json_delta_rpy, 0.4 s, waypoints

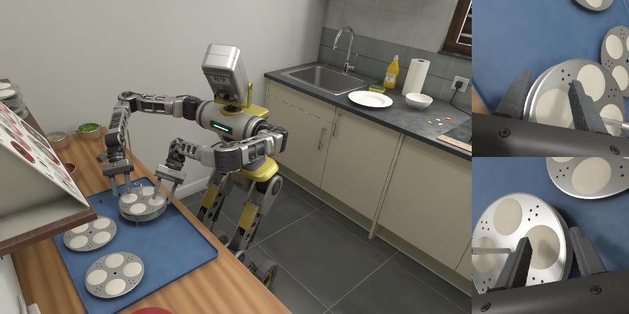R 497 -179 92, 35 55 -75, 57 -77 -30, 46. L 431 -23 99, 65 13 -75, 52 -79 31, 46. Base. Camera 1098 818 931, -68 -51 -52, -61 79 3

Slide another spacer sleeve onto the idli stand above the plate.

{"right": {"position": {"x": -71.4, "y": -43.1, "z": 5.7}, "rotation": {"roll": -8.8, "pitch": -2.4, "yaw": 7.3}, "grip": 0.40}, "left": {"position": {"x": 127.0, "y": 77.0, "z": 7.1}, "rotation": {"roll": 0.2, "pitch": -0.3, "yaw": -13.7}}}
